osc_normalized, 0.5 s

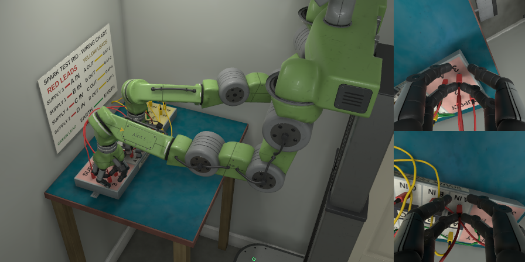R 599 52 79, 8 3 -100, -28 96 1, 24, tips 18 -20 147, 18 20 147, -18 9 143, -18 -9 143. L 611 203 79, 7 -5 -100, 53 85 -1, 26, tips 18 21 146, 18 -21 147, -18 -9 142, -18 9 142. Base. Camera 20 1010 1092, 26 -72 -64, -93 -36 2

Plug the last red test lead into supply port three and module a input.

[-0.029, -0.013, -0.096, 0.000, 0.000, 0.000, 0.61, 0.000, 0.000, 0.000, 0.000, 0.000, 0.000, 0.000, 0.000, 0.000, 0.000, 0.000, 0.000, -0.023, -0.003, -0.095, 0.000, 0.000, 0.000, 0.60, 0.000, 0.000, 0.000, 0.000, 0.000, 0.000, 0.000, 0.000, 0.000, 0.000, 0.000, 0.000, 0.000, 0.000, 0.000]
